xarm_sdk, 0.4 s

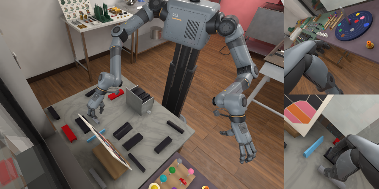R 700 -222 89, 0 0 -100, 99 -11 0, 27, tips 17 25 124, 25 68 125, 6 68 125, -13 40 67. L 536 480 176, 0 5 -100, -64 -77 -4, 96, tips 17 29 114, 31 -121 114, 6 -123 115, -20 -122 111. Base. Camera 1104 291 854, -63 -35 -69, -53 84 6
right.set_servo_cartesian([699.8, -221.7, 89.0, -179.8, -0.1, 83.5])
right.set_gripper_position(236)
right.move_thumb(17.0, 25.3, 123.8)
right.move_index(25.5, 68.3, 124.9)
right.move_middle(5.6, 68.5, 124.7)
right.move_ring(-13.1, 39.9, 67.1)
left.set_servo_cartesian([536.3, 480.1, 176.4, -177.8, 1.8, -39.8])
left.set_gripper_position(850)
left.move_thumb(17.0, 29.4, 113.7)
left.move_index(30.8, -121.1, 113.7)
left.move_middle(5.6, -123.1, 115.0)
left.move_ring(-19.6, -122.3, 110.9)
base.move(0.0, 0.0, 0.0)

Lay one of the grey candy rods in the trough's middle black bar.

right.set_servo_cartesian([705.9, -232.8, 63.0, -180.2, -1.0, 77.7])
right.set_gripper_position(233)
right.move_thumb(17.2, 25.3, 123.8)
right.move_middle(5.6, 68.1, 124.9)
right.move_ring(-13.1, 39.9, 67.2)
left.set_servo_cartesian([536.2, 480.2, 176.2, -177.9, 1.8, -39.8])
left.move_thumb(17.1, 29.0, 114.6)
left.move_index(30.6, -121.1, 113.8)
left.move_middle(5.6, -123.2, 115.0)
left.move_ring(-19.2, -122.7, 111.3)
